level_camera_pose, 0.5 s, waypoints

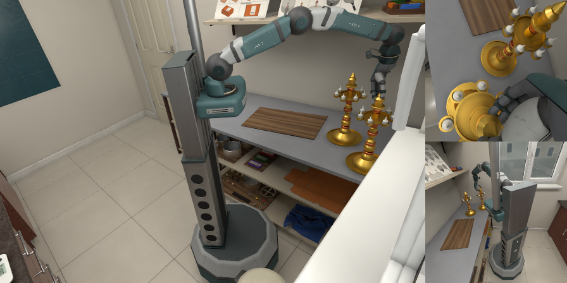R 616 512 982, -9 80 -59, 12 60 79, 30, tips 15 24 124, 21 70 125, 4 69 125. Base. Camera 865, -8 53 84, 99 15 0
R654628495491580441512560579030t500500500i500500500m500500500 B500500500

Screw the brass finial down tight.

R655628495442580485578560519016t501511498i499492498m500495498
